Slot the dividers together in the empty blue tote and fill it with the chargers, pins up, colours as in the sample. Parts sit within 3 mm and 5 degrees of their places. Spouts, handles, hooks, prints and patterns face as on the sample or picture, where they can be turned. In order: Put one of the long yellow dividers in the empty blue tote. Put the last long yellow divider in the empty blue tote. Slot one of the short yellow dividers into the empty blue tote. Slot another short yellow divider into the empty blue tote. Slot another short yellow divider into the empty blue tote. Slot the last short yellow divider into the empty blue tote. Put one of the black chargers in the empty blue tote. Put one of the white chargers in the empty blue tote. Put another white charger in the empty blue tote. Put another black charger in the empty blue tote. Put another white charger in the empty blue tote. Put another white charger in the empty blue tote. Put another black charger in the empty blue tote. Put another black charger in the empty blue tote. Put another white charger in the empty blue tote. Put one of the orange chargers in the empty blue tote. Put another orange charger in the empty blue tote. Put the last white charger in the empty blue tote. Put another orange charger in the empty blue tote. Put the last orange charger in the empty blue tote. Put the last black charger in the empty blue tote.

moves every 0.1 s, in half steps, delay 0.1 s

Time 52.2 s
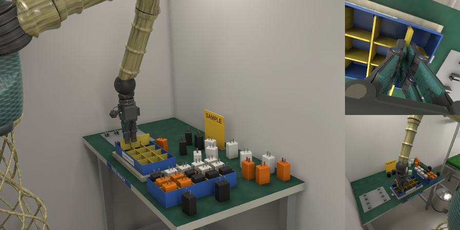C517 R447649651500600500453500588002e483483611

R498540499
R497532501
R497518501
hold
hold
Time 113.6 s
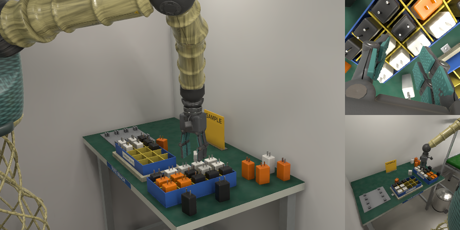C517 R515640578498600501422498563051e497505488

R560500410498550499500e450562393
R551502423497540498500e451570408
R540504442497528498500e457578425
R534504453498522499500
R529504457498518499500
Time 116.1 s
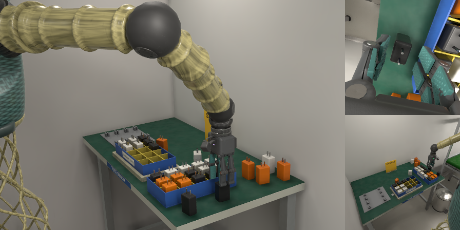C517 R532650554499600500458500591051e486520468

R497508498e507498511
hold
R500502500500500500467
hold
R501500498
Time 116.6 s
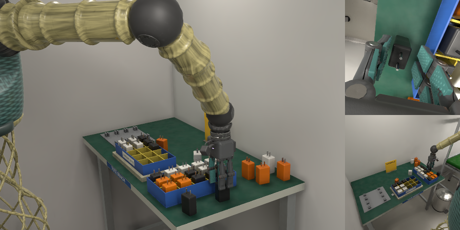C517 R531652554499600500458499591037e489516473

hold
hold
hold
hold
hold
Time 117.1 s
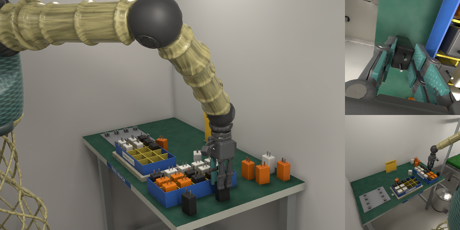C517 R531653553499600501458499591030e489517472

R498474503e474540457
R498446503500496500500e445582423
R490422510500484500500e438596423
R479406520501474498500e448576445
R464412544500466500500e480528479
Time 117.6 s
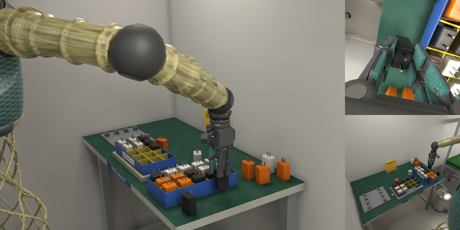C517 R530637555500600501449499586030e477535457

R446428566497458501500
R432452583498454499500
R424476588500452500500
R422490589500452500500
R421494591500450500500
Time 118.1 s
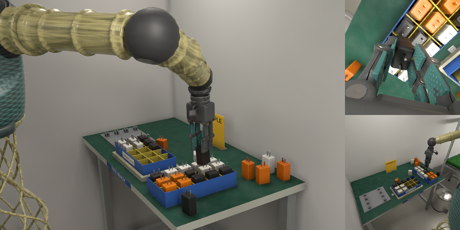C517 R516627573500600500421500561030e485523466

R420496592500448500500
R418496596501446503500
R417496598501442503500e539450610
R418498596502442501500e532466610
R420500592502446501500e525472613
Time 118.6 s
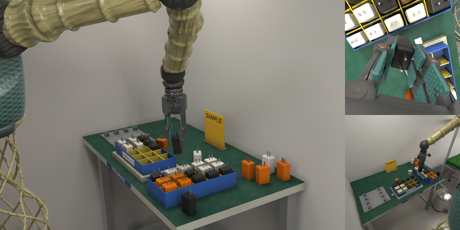C517 R492626601500600499400500509030e502495507

R423502590501448503500e521476618
R427504587501450503500e516482622
R430508587502452501500e510486628
R429512584503458502500e503494628
R430516582501464503500e499502619
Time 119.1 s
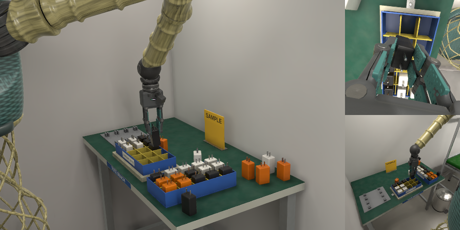C517 R473627623500600499405500467030e506490536

R438520568500474500500e494504607
R459526543502486501500e491502585
R481524521
R494514506
hold
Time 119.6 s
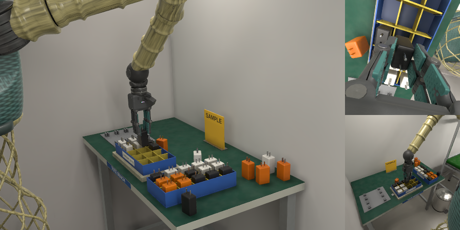C517 R462634636500600500412499453030e504491562

hold
hold
hold
hold
hold
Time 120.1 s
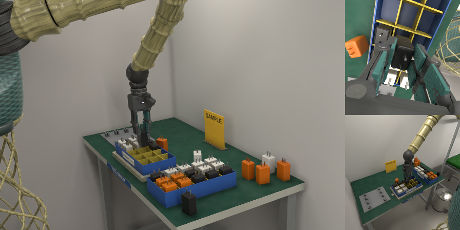C517 R462633636500600500412499453030e504491562

hold
R501500498
R502500497
hold
hold
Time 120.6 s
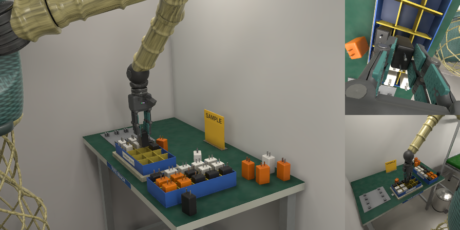C517 R462634635499600500412499453030e505491561

hold
hold
R500526500499500502500
R500552500500500504500
R500564500e506548517
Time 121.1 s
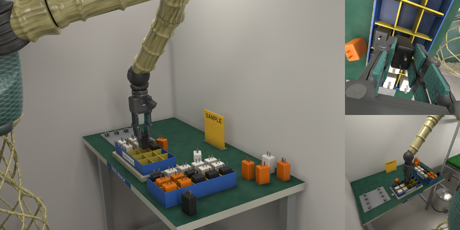C517 R462638635498600499412498453030e505492562

R500562500e505548519
R498548499e502534522
R498530499e500518516
Re500512504
R499504502
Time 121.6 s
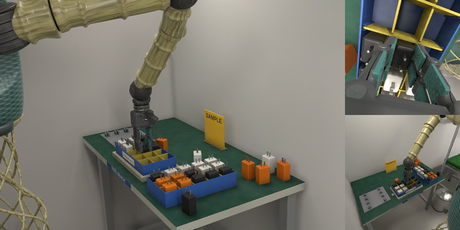C517 R463650635498600499412498453030e506502568

hold
hold
R500502500502500501510
R500500500502500501504
hold
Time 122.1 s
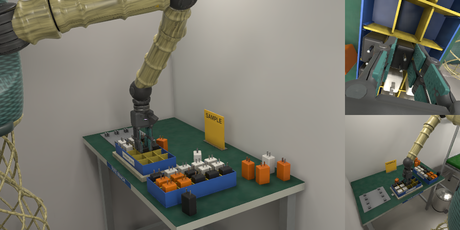C517 R463650635497600499412497453033e506502568

R500496500
R498494499
R497490501
R499474502
R504456500501500498518e498472478
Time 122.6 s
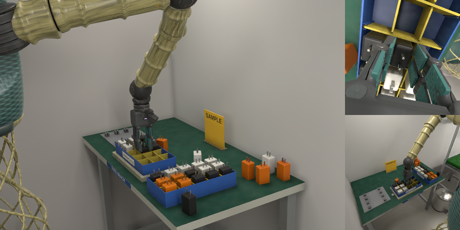C517 R462649635497600500412497453033e506502567

R524450491499504497500e501468457
R549456482498512499500
R578470476500520500500
R596482472500526500500e506492425
R605492470500530500500e506504425
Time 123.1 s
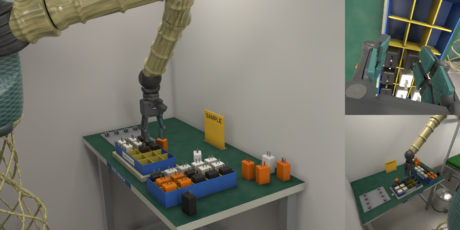C517 R476638631498600500407498463051e506494555

R607498466498532499500e504508433
R604500467499532497500e502512439
R602504471499530497500e502512448
R592510472499524497500
R578514476499518497500
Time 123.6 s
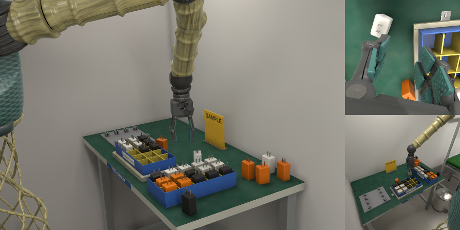C517 R505638622498600500400498491051e507497536

R555518485501510498500
R530520492
R511512497
hold
hold
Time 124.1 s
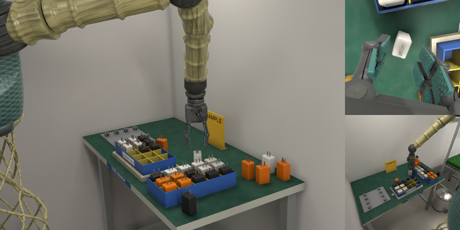C517 R515642619499600501400499497051e507500534

hold
R500500500
R500512500500504500500e502510501
R499534502500508500500e504522516
R498546503498508499500e506526526
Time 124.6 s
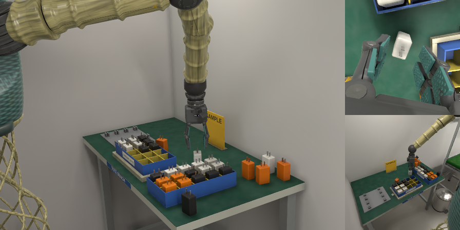C517 R516646619499600501400499500051e508502535

R498542503e504522521
R497528501e502514513
Re501504507
hold
hold
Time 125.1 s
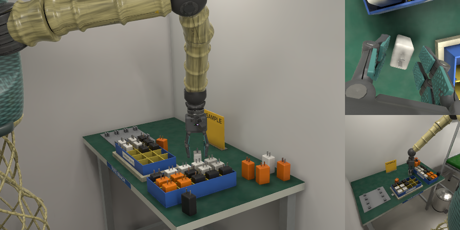C517 R515652619499600500400499502052e509505539

R499500502500500500466
hold
R500498500
hold
hold
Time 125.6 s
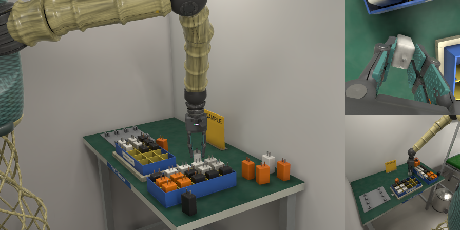C517 R515652619499600500400499502029e509505539

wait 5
R497498501
hold
hold
hold
R497472501
R495444501500498500500
R479420504500492500500e492460466
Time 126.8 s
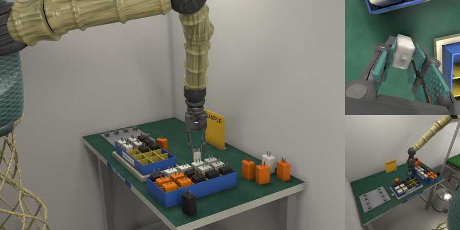C517 R515648619500600500400500502029e508504538

R458410506500486500500e490456462
R434420511500480500500e490456478
R412438517499476502500e491462500
R397458519499474502500e494470519
R390474520499474502500e497476530
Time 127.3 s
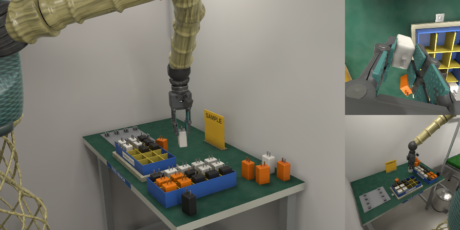C517 R499629622500600501401500485029e506492531

R387486521500474500500e497482549
R385494520500472500500e498488561
R385500520499474502500e498494564
R390506520499478502500e498498572
R401516517500482500500e498506577
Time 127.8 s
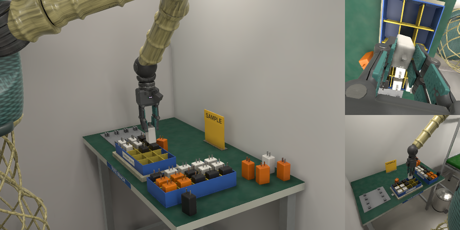C517 R468626627500600500408500461029e505487545

R418524515502486501500e498516568
R446530510501492503500e500522548
R475528504e500520532
R491518500e501516510
hold
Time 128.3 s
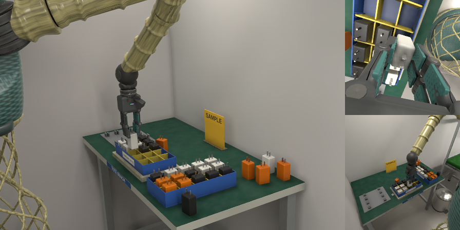C517 R452633630499600500412499453029e504491562

hold
hold
hold
hold
hold
R500500500
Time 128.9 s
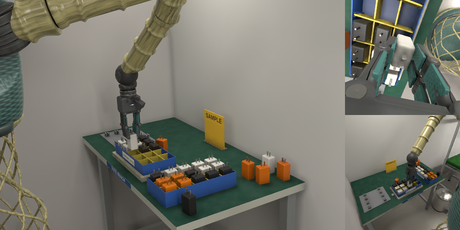C517 R452634630499600500412499453029e505492561

hold
R500500500
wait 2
R499524502499498502500
R499552502498498503500
R501566503
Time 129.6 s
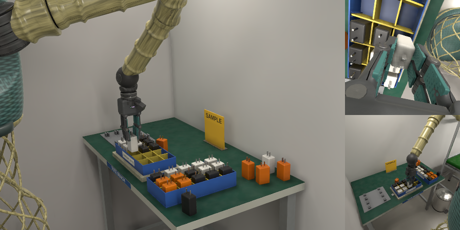C517 R452638630498600499412498452029e505493563

R499564502e506550522
R500548500
R498528499
R498512499
hold
